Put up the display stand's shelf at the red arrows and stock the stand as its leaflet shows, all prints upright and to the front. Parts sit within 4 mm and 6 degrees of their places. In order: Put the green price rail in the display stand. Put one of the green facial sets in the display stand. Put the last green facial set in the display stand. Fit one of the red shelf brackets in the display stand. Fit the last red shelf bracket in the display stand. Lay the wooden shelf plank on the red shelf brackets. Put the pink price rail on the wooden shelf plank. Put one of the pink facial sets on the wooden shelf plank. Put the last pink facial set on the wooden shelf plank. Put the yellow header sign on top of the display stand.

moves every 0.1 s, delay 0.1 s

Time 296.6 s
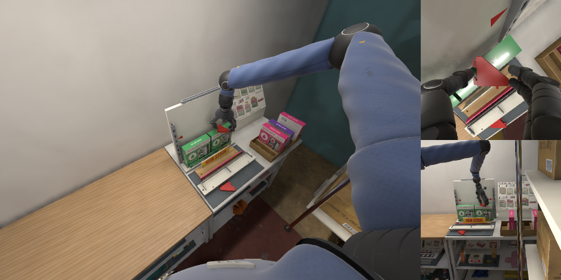C546 R521670443500597522599502488073t500452676i515545678m485550678e604535375

R502482496t500512500i500488500m500488500
R506482492503503504500t500512500i500488500m500488500e519490491
R511487486509506511500t500512500i500488500m500488500e545497480
R516492480513508515500t500511500i500488500m500488500e565510470
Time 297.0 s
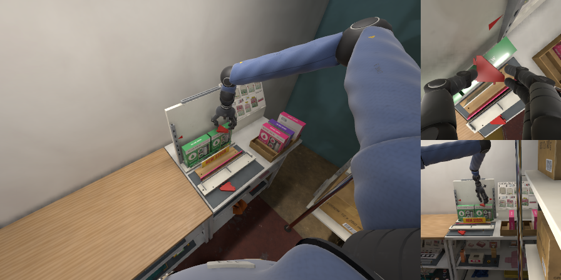C546 R523664441499597524599505486053t500462676i515536678m485539678e608531373

R516495481513509518500t500506500i500495500m500488500e569521465
R512498484513509521500t500504500i500495500m500495500e568530461
R509500486514509521500t500500501i500499500e564535458
R509501486514508522500t500504499i500496499m500498499e560538456
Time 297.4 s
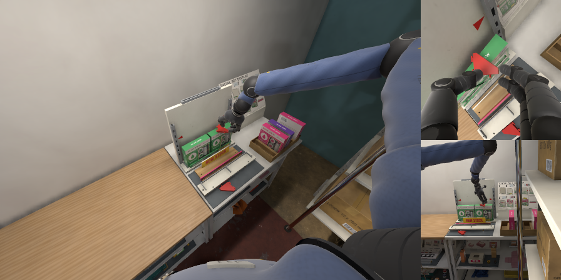C546 R528662435479588543592533477033t500472676i515527678m485527678e635537359

R508502487513507523500t500501500i500498500m500498500
R509503487513507524500t500504499i500497499m500496499
R509505488512507524500t500500501i500500501m500499500
R509507490512505524500t500503499i500498499m500498499
